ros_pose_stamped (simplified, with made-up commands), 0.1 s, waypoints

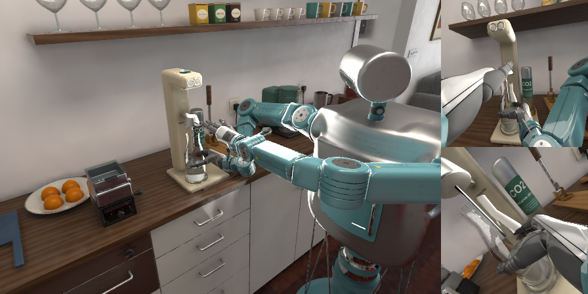R 428 -517 104, 93 -34 -10, -34 -94 0, 73, tips 15 3 126, 20 95 127, 4 87 126. L 342 -381 216, -40 -67 -63, -49 74 -47, 33, tips 55 -104 74, 28 -143 97, 11 -159 94. Camera 824 406 630, -45 -78 -43, -86 51 -4
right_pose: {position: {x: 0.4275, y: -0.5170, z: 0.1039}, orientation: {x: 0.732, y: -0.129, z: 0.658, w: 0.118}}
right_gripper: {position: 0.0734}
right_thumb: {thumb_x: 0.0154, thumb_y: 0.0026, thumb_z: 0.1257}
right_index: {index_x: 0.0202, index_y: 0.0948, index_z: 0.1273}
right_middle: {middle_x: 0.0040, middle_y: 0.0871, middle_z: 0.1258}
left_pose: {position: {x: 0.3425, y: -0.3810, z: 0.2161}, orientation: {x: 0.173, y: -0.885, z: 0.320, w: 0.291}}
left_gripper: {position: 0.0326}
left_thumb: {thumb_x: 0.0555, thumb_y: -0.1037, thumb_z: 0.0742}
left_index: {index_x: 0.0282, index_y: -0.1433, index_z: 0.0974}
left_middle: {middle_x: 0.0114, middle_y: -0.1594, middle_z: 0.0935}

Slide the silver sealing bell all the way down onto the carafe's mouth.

right_pose: {position: {x: 0.4284, y: -0.5172, z: 0.1049}, orientation: {x: 0.732, y: -0.126, z: 0.659, w: 0.116}}
right_gripper: {position: 0.0583}
right_thumb: {thumb_x: 0.0165, thumb_y: 0.0296, thumb_z: 0.1257}
right_index: {index_x: 0.0203, index_y: 0.0789, index_z: 0.1290}
right_middle: {middle_x: 0.0044, middle_y: 0.0716, middle_z: 0.1229}
left_pose: {position: {x: 0.3408, y: -0.3796, z: 0.1891}, orientation: {x: 0.185, y: -0.885, z: 0.302, w: 0.301}}
left_gripper: {position: 0.0183}
left_thumb: {thumb_x: 0.0564, thumb_y: -0.1038, thumb_z: 0.0741}
left_index: {index_x: 0.0232, index_y: -0.1433, index_z: 0.0944}
left_middle: {middle_x: -0.0030, middle_y: -0.1434, middle_z: 0.1117}
